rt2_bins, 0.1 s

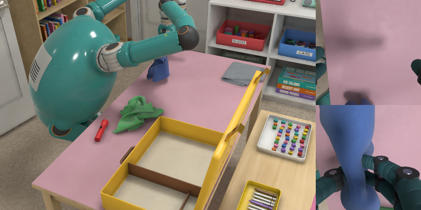R 387 -146 161, 1 -1 -100, 64 -77 1, 7, tips 0 -28 144, 12 -4 144, -12 -3 145. L 553 36 139, 0 0 -100, 64 -77 0, 109, tips 0 64 145, 12 -62 147, -12 -62 147. Base. Camera -351 -1572 978, 35 74 -58, 90 -44 -1

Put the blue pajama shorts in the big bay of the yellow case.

0 130 127 135 127 127 132 255 128 128 128 128 128 128 128 128 128 128 128 128 128 128 128 33 128 128 128 128 128 128 128 128 128 128 128 128
